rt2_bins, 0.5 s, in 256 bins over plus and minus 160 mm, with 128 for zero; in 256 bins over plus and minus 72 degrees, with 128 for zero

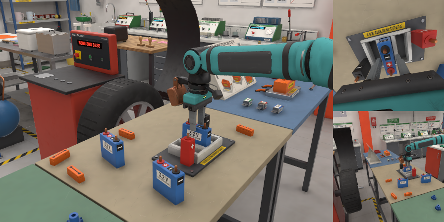R 645 12 104, 0 0 -100, -26 96 0, 40. Camera -43 648 528, 75 -55 -37, -59 -81 0

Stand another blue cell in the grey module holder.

0 139 154 161 128 128 165 163
